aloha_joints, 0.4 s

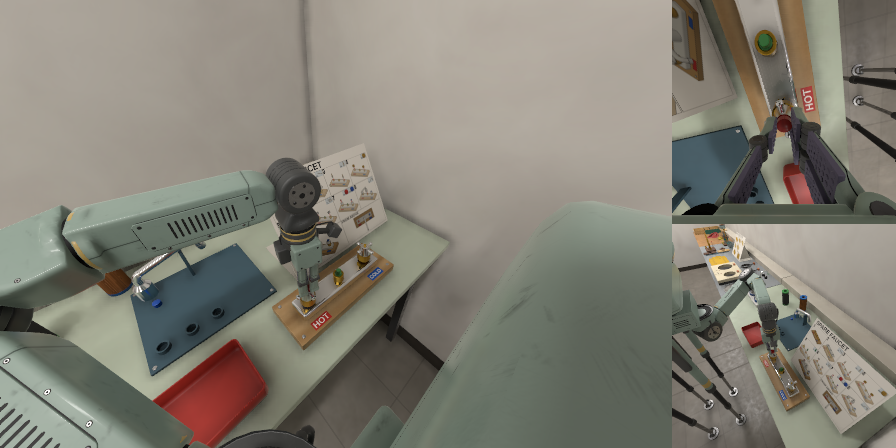R joints -31 110 73 129 63 90 2, 490 -216 116, 0 0 -100, -97 24 0, 17. Torso joints 602. Base. Camera 219 -58 534, 57 -53 -63, -68 -74 0
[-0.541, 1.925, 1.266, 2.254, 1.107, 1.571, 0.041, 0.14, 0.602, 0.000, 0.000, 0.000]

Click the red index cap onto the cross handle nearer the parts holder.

[-0.539, 1.927, 1.263, 2.248, 1.104, 1.574, 0.043, 0.33, 0.602, 0.000, 0.000, 0.000]
